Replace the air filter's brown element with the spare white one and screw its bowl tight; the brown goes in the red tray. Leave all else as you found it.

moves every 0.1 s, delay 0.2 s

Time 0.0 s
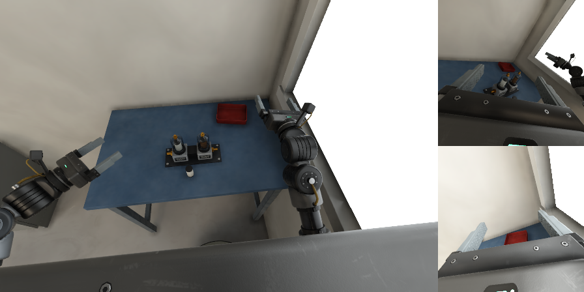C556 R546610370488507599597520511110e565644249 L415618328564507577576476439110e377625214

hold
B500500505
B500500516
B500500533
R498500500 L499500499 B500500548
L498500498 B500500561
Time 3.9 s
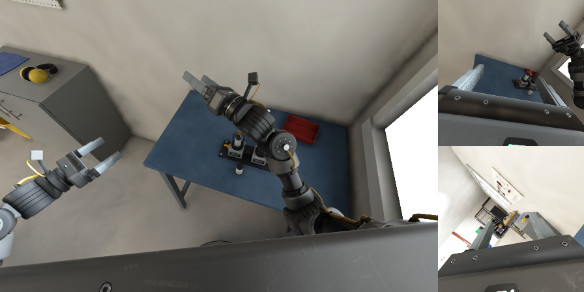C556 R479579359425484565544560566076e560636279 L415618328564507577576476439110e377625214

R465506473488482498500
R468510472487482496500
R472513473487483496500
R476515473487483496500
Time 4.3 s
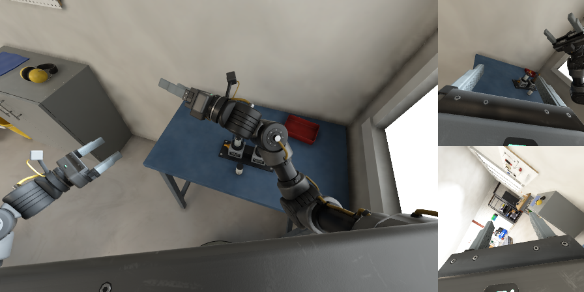C556 R462580348411489544524571566076e558631288 L415618328564507577576475439110e378625214

R480519474486484495500
R484521476485486493500e498489516
R488525479484489490500
R492527482484491488500
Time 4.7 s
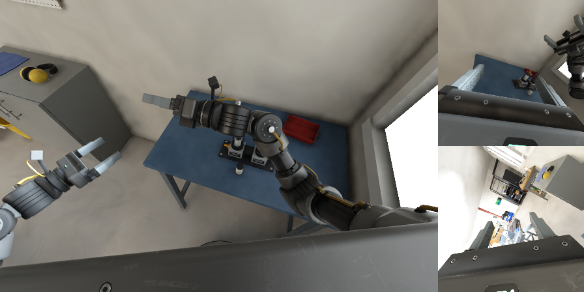C556 R453586338403501525515581556076e558627295 L415618328564507577576475439110e378625214

R497529485484493487500
R501531486484493486500
R505532488484493486500
R508531490484494486500
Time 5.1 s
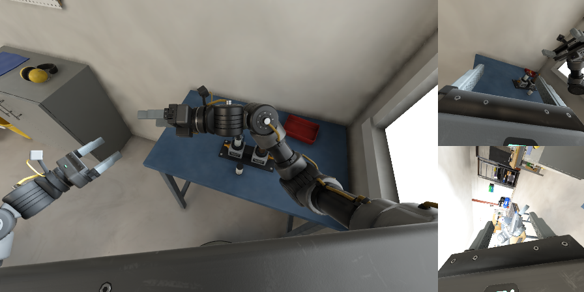C556 R450596331403519512522589540076e559623300 L415618328564507577576475439110e378625214

R512531494484498486500
R514529497485501485500e510486515
R517528499486504484500e517480520
R520528502486505484500e523473525
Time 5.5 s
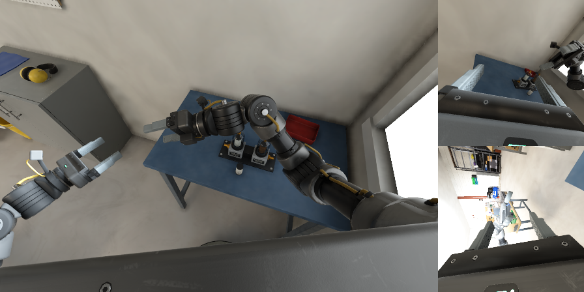C556 R453607328406535501534591525076e561619305 L415618328564507577576476439110e377625214

R524528504486506483500e526469526
R527527506486505484500e524467525
R529525507486505484500e523465524
R531525508486506484500e521466521
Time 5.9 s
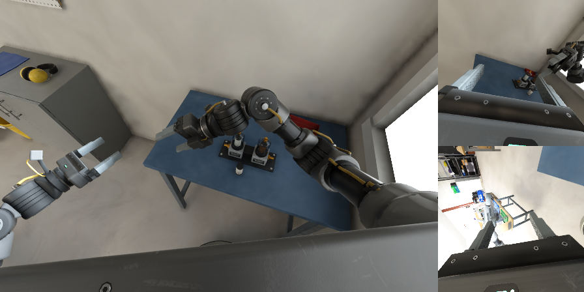C556 R461619329417556498556583503076e571607315 L415618328564507577576476439110e377625214

R532522510488509484500e517469517
R532519510490511485500e516470514
R532516512491513485500e517468514
R534515513491514485500e515469513
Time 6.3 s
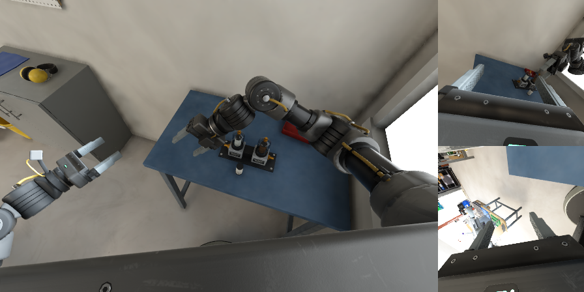C556 R471627331428569494569571486076e577598320 L415618328564507577576476439110e377625214

R536514514492514486500e514470511
R538512514492514486500e513472509
R539509515492515486500e513469509
R540508514491515485500e510465510
